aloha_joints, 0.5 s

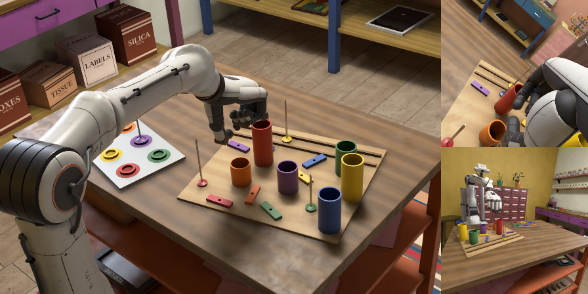R joints -10 -8 111 -23 43 6, 597 84 138, 8 1 -100, 100 -1 8, 3, tips 24 49 154, 25 85 156, 9 62 105, -14 57 93, -30 55 85. Torso joints 351. Base. Camera -312 -599 902, 64 51 -57, 57 -82 -10
[-0.177, -0.146, 1.942, -0.396, 0.745, 0.112, 0.03, 0.024, 0.049, 0.154, 0.025, 0.085, 0.156, 0.009, 0.062, 0.105, -0.014, 0.057, 0.093, -0.030, 0.055, 0.085, 0.351, 0.000, 0.000, 0.000]

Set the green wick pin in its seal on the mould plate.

[0.118, -0.168, 1.977, -0.081, 0.717, -0.351, 0.02, 0.024, 0.049, 0.155, 0.025, 0.085, 0.156, 0.009, 0.062, 0.105, -0.014, 0.057, 0.093, -0.030, 0.055, 0.085, 0.351, 0.000, 0.000, 0.000]
